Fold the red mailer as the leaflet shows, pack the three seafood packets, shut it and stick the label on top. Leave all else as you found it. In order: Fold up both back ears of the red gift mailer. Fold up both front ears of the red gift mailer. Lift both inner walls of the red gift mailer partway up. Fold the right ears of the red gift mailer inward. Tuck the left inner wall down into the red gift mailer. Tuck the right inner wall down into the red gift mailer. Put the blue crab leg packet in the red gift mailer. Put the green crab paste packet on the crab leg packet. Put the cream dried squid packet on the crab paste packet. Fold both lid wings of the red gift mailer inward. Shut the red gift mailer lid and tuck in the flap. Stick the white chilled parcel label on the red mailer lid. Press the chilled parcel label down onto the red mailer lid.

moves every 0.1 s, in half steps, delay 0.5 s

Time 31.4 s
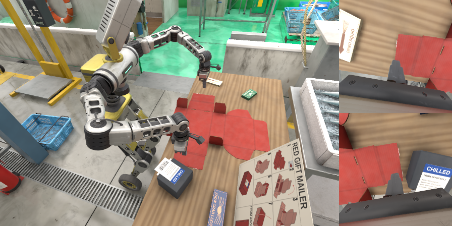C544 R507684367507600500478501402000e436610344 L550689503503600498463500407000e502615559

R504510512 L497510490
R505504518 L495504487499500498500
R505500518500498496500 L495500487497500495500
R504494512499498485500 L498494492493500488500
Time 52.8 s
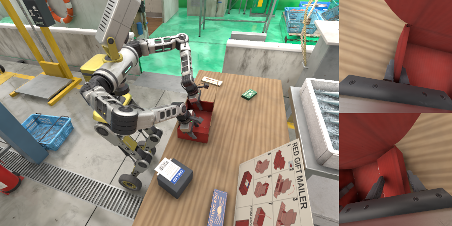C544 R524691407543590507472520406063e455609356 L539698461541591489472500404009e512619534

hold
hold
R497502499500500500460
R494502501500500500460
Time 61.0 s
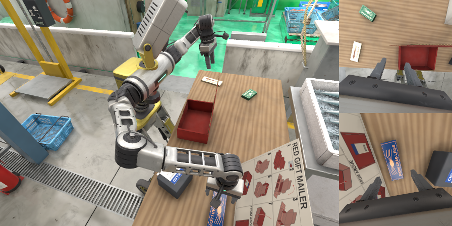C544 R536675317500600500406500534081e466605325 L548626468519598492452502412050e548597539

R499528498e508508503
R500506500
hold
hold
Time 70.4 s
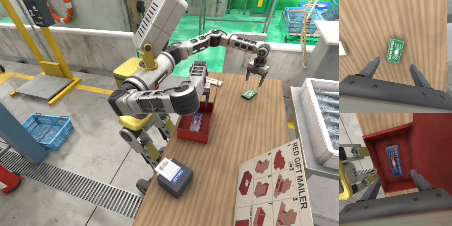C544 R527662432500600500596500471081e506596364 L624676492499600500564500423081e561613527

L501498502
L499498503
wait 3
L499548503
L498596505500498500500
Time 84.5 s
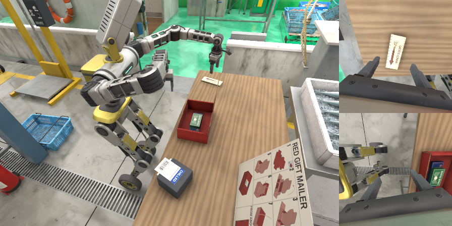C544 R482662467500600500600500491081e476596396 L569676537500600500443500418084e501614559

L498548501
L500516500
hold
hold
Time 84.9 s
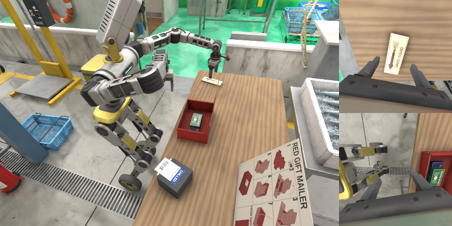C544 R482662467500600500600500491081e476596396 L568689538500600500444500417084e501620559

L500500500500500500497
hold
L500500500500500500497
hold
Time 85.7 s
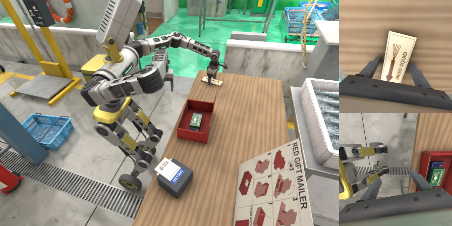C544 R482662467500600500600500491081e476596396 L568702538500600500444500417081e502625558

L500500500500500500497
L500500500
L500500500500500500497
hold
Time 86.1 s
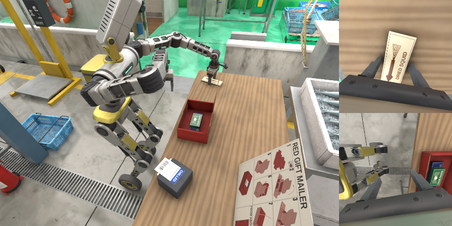C544 R482662467500600500600500491081e476596396 L568702538500600500444500417075e502625558

L500500500500500500497
hold
L500500500500500500497
hold
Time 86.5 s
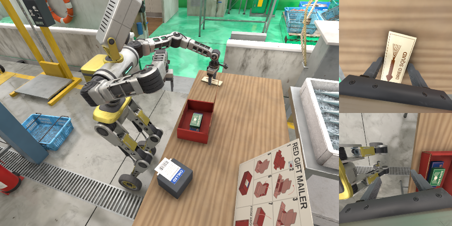C544 R482662467500600500600500491081e476596396 L568702538500600500444500417069e502625558

L500500500500500500497
hold
L500500500500500500497
hold
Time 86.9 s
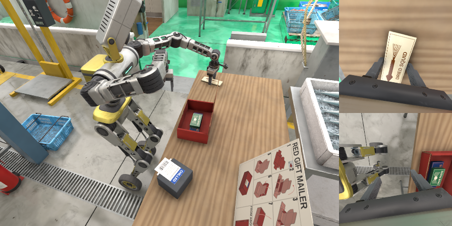C544 R482662467500600500600500491081e476596396 L568702538500600500444500417063e502625558

L500492500
L500448500
L498402496
L491388480500506500500
L484402457500516500500
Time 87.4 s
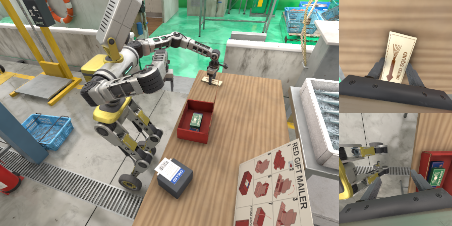C544 R482662467500600500600500491081e476596396 L568702538500600500444500417057e502625558

L473440424500526500500
L462476398500534500500e509480486
L456494387501540502500
L458498386500540500500
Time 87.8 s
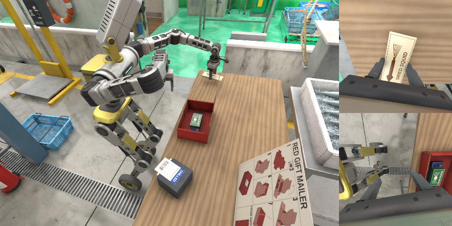C544 R482662467500600500600500491081e476596396 L568687537500600500443500418057e501621560

L458500386498540501500
L456498387498540501500
L455498386500538500500
L457498385500538500500e529490435
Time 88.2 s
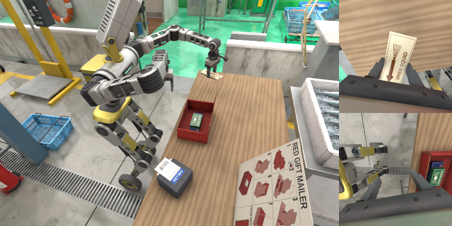C544 R482662467500600500600500491081e476596396 L561676519501600500427501432057e501614560

L458498386498540501500
L459496388498540501500
L456498387500538500500
L456498387500538500500
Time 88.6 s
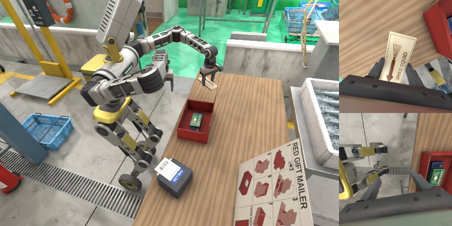C544 R482662467500600500600500491081e476596396 L551676494500600500410500457057e505613552

L456498387500540500500
L457498389500540500500
L459496393498536501500
L464496401498532501500
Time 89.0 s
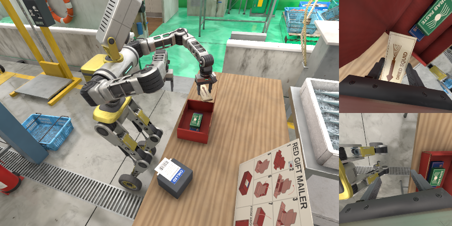C544 R482662467500600500600500491081e476596396 L541675469500600500401500486057e511612537

L476498438500522500500
L490500473500510500500
L499500494
hold
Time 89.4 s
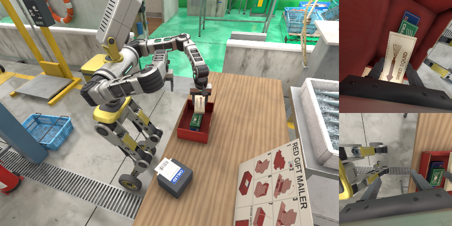C544 R482662467500600500600500491081e476596396 L531675444500600501401500517057e514612516

hold
L501528502e500504500
L501554502e501518497
L501564502
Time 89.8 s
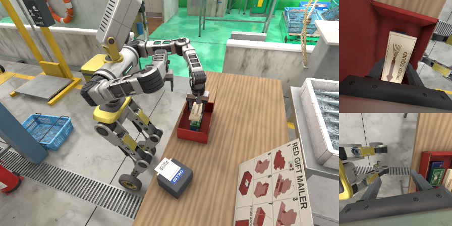C544 R482662467500600500600500491081e476596396 L527675432500600501405500530057e512613503

L501560502
L500544500499502498500
L500524500
L500508500
hold
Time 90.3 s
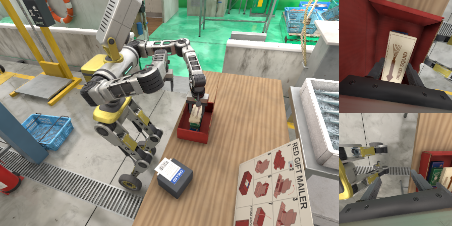C544 R482662467500600500600500491081e476596396 L527681432500600500405500530057e512615502

hold
R500500500500500500464 L500500500500500500527
hold
hold
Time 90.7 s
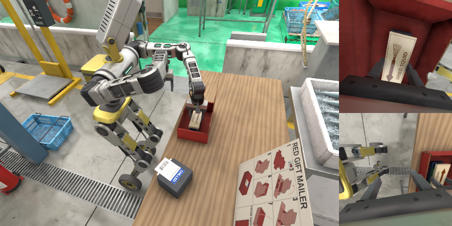C544 R482662466500600500600500491081e476596396 L527691432500600500405500531057e512620502

hold
L500476500
L500434500
R515494476502502499500 L500426500
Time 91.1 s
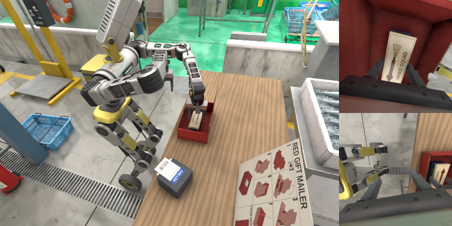C544 R482662466500600500600500491063e476596396 L527691433500600500405500531077e512620502

R541482433508506498500 L498458501
R561474402512508498500 L508474523499500503500
R568470394514508497500 L520460564496500502500
R567470397512508496500 L526446597492498502500
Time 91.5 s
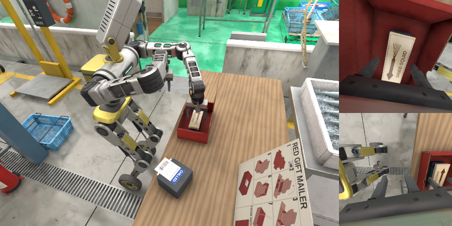C544 R482662466500600500600500491045e476596396 L527687433500600500405500531084e512619502

R565472396510508497500 L528442605493500504500
R565472396512508496500 L529444602495500503500
R567470395512508498500 L528442600495500503500
R567470395512508498500e466508461 L527442603493500504500
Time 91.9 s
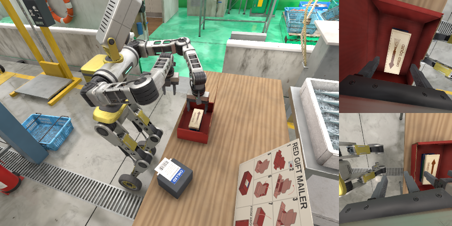C544 R492658451502600507599499487045e472597381 L528676436500600499405500531084e513614505

R567472397512508498500 L530442604493500504500
R565472396512508496500 L529442602495500503500
R565472396512508496500 L528444600495500503500
R567470395511508499500 L535444588490500503500
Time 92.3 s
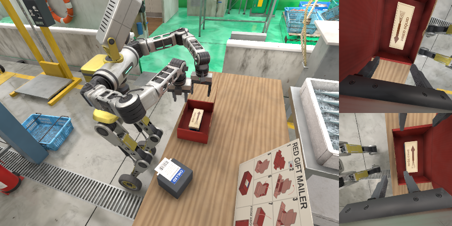C544 R507651427505599516598498481045e461601363 L535663459499600494405501530084e512609528

R567470397511508499500 L545442564488500504500e484486522
R552478423508506498500 L552456509487500505500e506484481
R524490465504502498500 L551478439485500506500
L549496395485500506500
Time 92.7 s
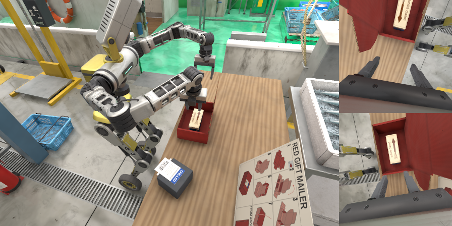C544 R521645404508596526597499474045e454604356 L541650482496599488405500530084e506606547

R501502502500500500500 L547500387484500504500
L535502412488500502500
L519502451494500501500
L508500480
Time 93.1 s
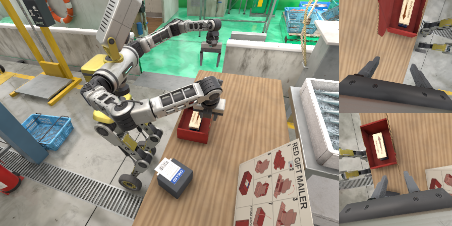C544 R533639384510594533595500469045e457605358 L551640490493597478405500530084e504604552

hold
hold
hold
hold
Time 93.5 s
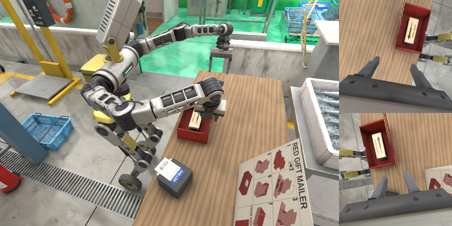C544 R533640384510594533595500470045e458605359 L560639469489594469405499531084e511604532

hold
R500498500
R502498499
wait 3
R505522509 L496522493498498501460
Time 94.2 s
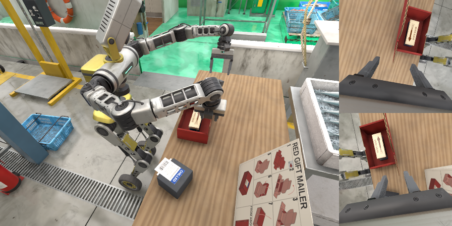C544 R533639384510594533595500470045e458605359 L560639468490594468405500531084e511604530

R508544516500498500500 L495544487
R509554518 L494554485500498500500
R508548516500498500500 L494548485
R505528509 L495528491
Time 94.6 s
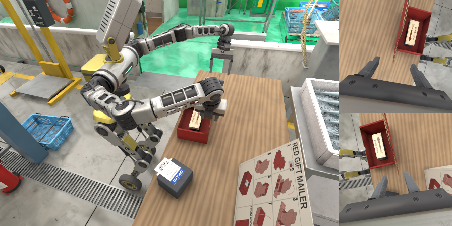C544 R533639384510594533595500470045e458604359 L560639468490594468405500531084e511604530

R502508504 L498508496
hold
R500500500
R500500500500500500460 L500500500500500500460
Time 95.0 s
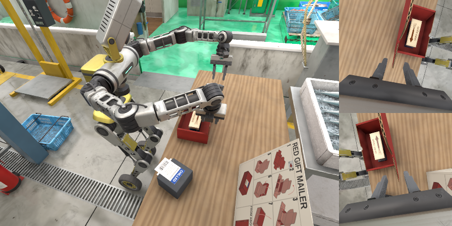C544 R535648387510594533596500471045e459608359 L559648465490594467404500529044e512608531

R500500500500500500460 L500500500500500500460
R500500500500500500467 L500500500500500500476
hold
hold
hold
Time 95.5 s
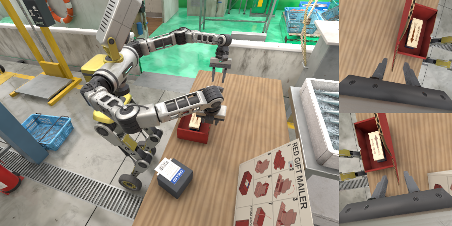C544 R535650388510594533596500471045e460610359 L559651465490594467404500529044e512610531

R498500501500504500500 L498500501500496500500
R488502504499524498500 L488500502501476497500
R478502509497546495500 L477502503499454494500
R473502514499556494500e450486461 L470502502496444493500
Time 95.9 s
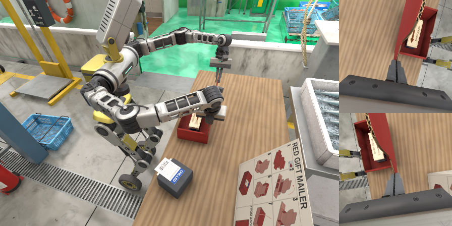C544 R535651388510594533596500471002e460610359 L559651465490594467404500529002e512610531

R473502514501556493500 L470502502495444496500e480484551
R475504518501556493500 L471504497495444496500
R476506519501558493500 L470504495494442494500
R478506523503558492500 L469504494493442495500
R480506522504556491500 L471506493493444495500
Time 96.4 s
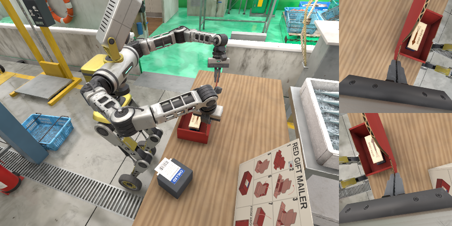C544 R533651389518594530589498454002e454609354 L556651465499594466401503511002e510609538

R479510525504556491500 L470508491493444495500
R478512527503556492500 L469512489493442495500
R478514527505556493500 L467514488493442495500
R478516527507556492500 L468516490490444494500
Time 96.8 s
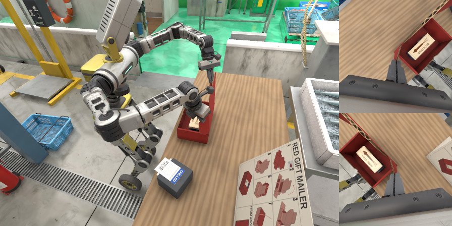C544 R527651393535592518561493421002e445606349 L549651465519592465405507468002e506606548

R480520526507552487500 L469518489487450493500e510492472
R484522525509548486500 L474520489485452492500e513498468
R485522524510544485500 L476520488483454493500e514502463
R483526523510540481500 L475524491481458490500
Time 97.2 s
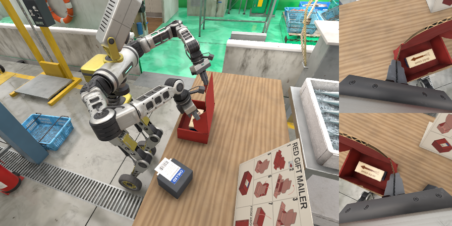C544 R523652398548588502521491403002e443604348 L543653463538588471428508431002e505604549

R472542519504524473500e524518515 L469540501483476480500
R463558515497508468500 L462554509487492471500
R465560512496498480500 L465558512491502480500
R474554507500494496500 L475550509496504493500
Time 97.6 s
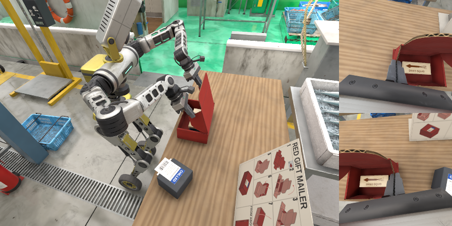C544 R519655404557581486481497402002e448603351 L536655461555581480461503408002e507602544

R483546502501494506500 L485542506502504504500
R489538501501496511500 L491534505506504511500
R496524500501498511500 L496520502
hold
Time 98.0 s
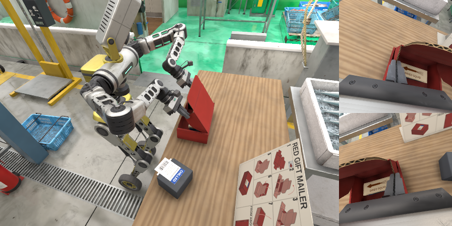C544 R513662408571566476463506407002e453607354 L529662461572567481479494402002e510607538

hold
hold
R502500499500500500500
hold
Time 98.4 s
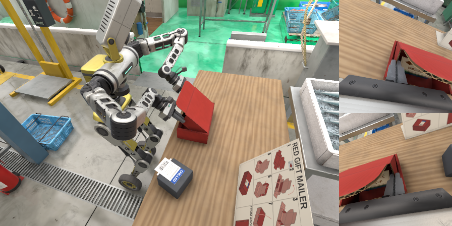C544 R508670409573564478467506406002e454613354 L525670462573565477476494403002e511613538

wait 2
R502500499500500500540
R502500499500500500540
R500502500500500500540
R500502500500500500540
R500500500500500500531
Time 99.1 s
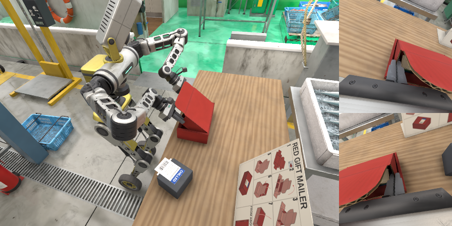C544 R508671409572565479467506406002e454613354 L524671462572566478476494403002e511613538

hold
R494502501502500508500
R479510507508498523500
R468516503511498533500
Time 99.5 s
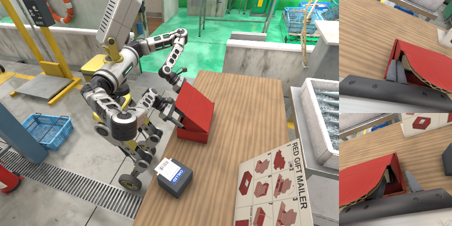C544 R508671409572565478467506406068e454613354 L524671462572566478476494403002e511613538

R469516489512498535500
R473512467510498531500e452486469
R474504434508498523500e421490453
R478498428515504510500e403504449
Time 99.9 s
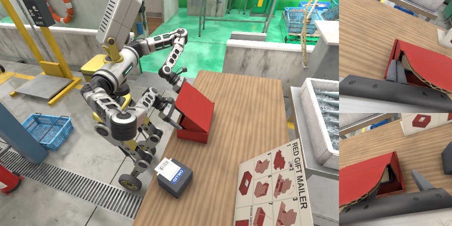C544 R507671410569569480467506406084e454613354 L524671462572566478476494403002e511613538

R491492462534520496500
R503488496549532485500
R507486505557534484500
R507484505558534485500
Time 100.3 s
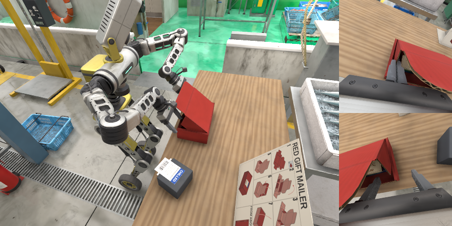C544 R500674405551585487467505406084e447610349 L524671462572566477475494403002e511613538

R506482508559534487500
R506482508561532491500
R507484505562528492500
R510484506563528496500
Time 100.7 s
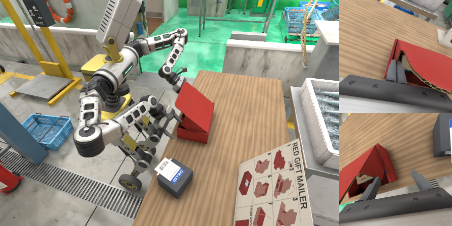C544 R498672398554584503453533418084e428614340 L524671462572566477475494403002e511613538

R509484509564526498500
R515486510563522499500
R525496516560518502500e504504500
R539508527547514503500e534508500
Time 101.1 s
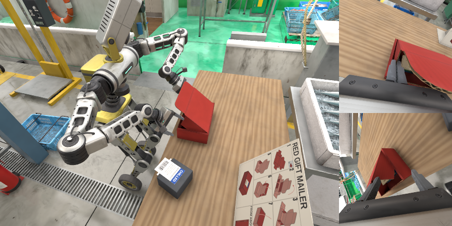C544 R500668399565572524442568455084e414619337 L524671462572566478475494403002e511613538

R556526538523506501500e570524504
R555536539e575538510
R532520522
hold
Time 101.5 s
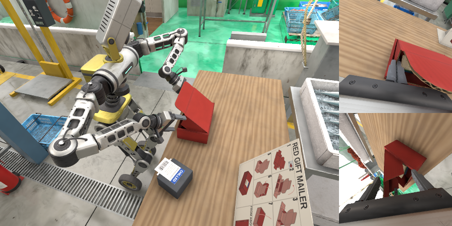C544 R503665401572554542439579503084e405622337 L524671462572566478476494403002e511613538

hold
hold
hold
hold
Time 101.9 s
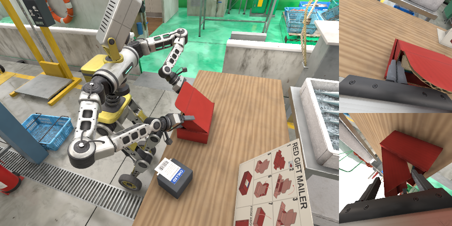C544 R513670409573548548438576519084e417627338 L524671462572566478475494403002e511613538

R499502498
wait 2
R500500500500500500496
hold
R500502500500500500496
